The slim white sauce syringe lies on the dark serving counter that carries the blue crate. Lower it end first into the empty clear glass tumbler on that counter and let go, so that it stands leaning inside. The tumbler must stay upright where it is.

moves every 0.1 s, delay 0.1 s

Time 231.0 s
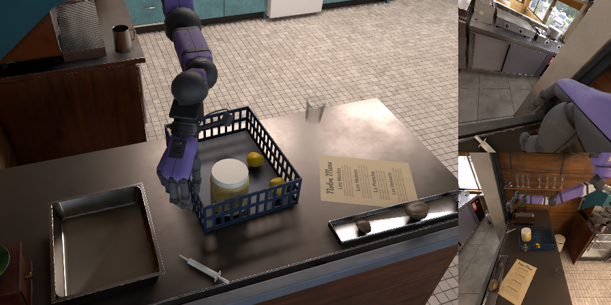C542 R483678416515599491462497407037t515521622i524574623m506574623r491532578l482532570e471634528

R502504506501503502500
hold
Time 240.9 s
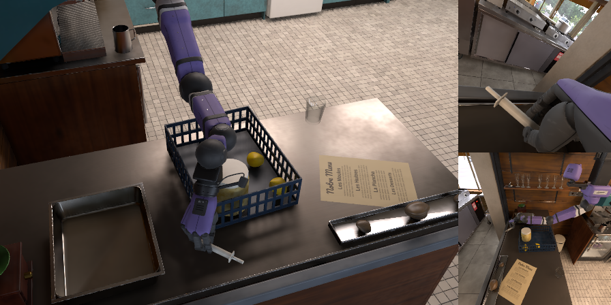C542 R493729421508599491469493405011t515531621i524558622m507556623r492528565l483531557e478685531

R551489518496483507500
R552488521496483508500
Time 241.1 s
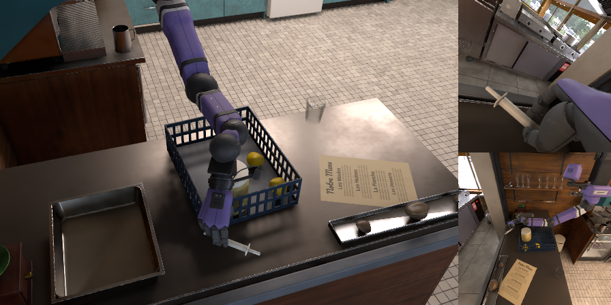C542 R503727425504599488481489402011t515531621i524558622m507556623r492528565l483531557e482688534

R551488523496484508500
R550487524495484508500
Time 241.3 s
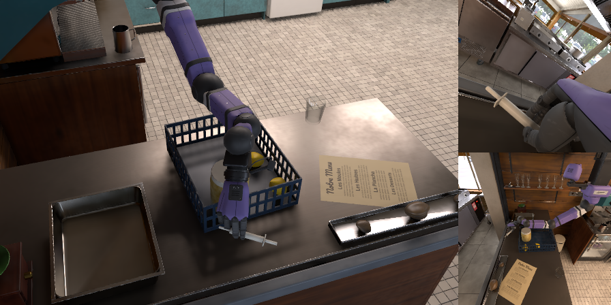C542 R514724429500599486494486401011t515531621i524558622m507556623r492528565l483531557e486690537

R548487526495484507500
R547487529495484507500
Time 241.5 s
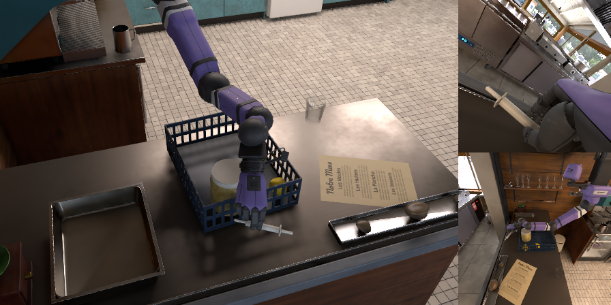C542 R524721434496598482506482402011t515531621i524558622m507556623r492528565l483531557e491692541

R546486531495484508500
R545486533494484508500
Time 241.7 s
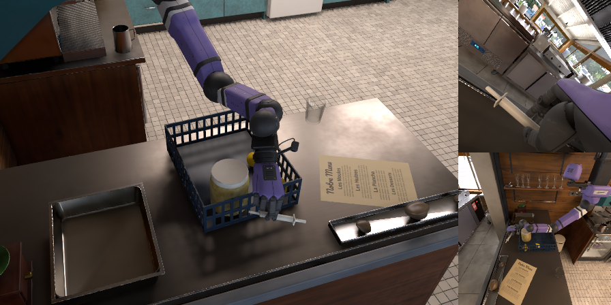C542 R531719439494597478515479403011t515531621i524558622m507556623r492528565l483531557e495694545

R543485534494484508500
R541486536494484508500
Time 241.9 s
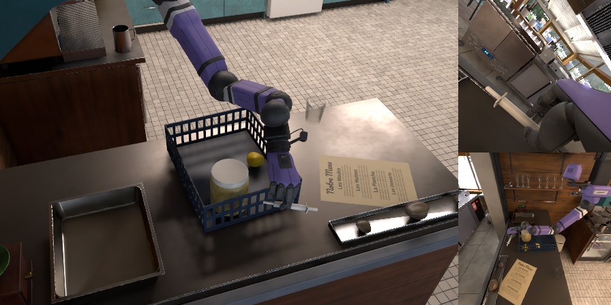C542 R542715447491596472530476408011t515531621i524558622m507556623r492528565l483531557e498695550

R540485538494484508500
R538486540493484507500
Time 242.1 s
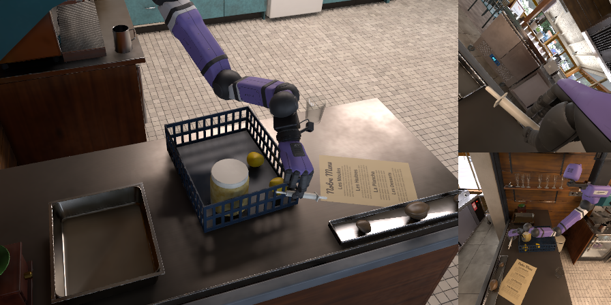C542 R551712455489594466542474413011t515531621i524558622m507556623r492528565l483531557e502697554

R537486541493485507500
R534486542493485508500
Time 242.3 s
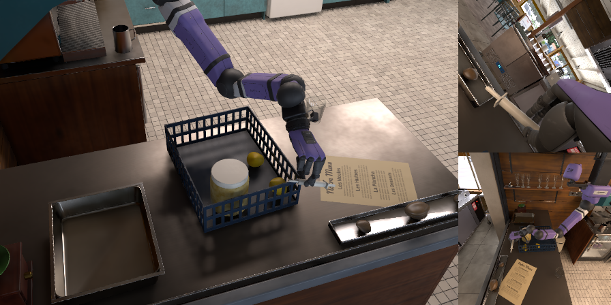C542 R558709463489591460553472420011t515531621i524558622m507556623r492528565l483531557e504699559

R533485543492485508500
R530486546492485508500
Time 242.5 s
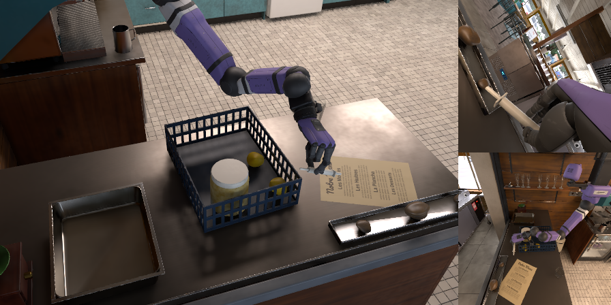C542 R565706471488588454563471428011t515531621i524558622m507556623r492528565l483531557e507700564

R528486548492485507500
R527487548492485507500
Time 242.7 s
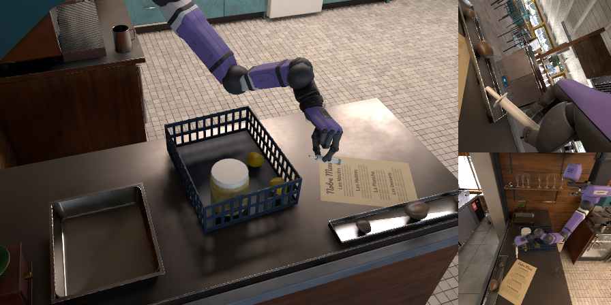C542 R571703481489584447572470437011t515531621i524558622m507556623r492528565l483531557e509702570

R524488549491485507500
R522488551491485507500
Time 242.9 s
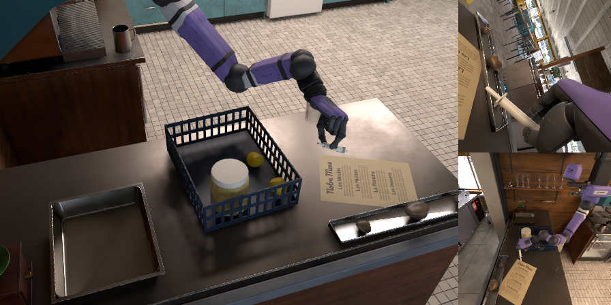C542 R576700491491580441579470447011t515531621i524558622m507556623r492528565l483531557e510704576

R519488552491485507500
R516489553490486507500
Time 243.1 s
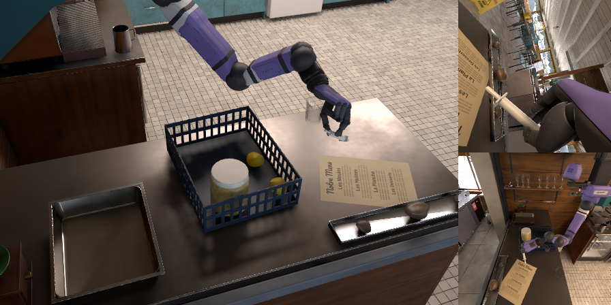C542 R581697502494576435586471458011t515531621i524558622m507556623r492528565l483531557e511706581

R514491553490486507500
R511493554490485507500
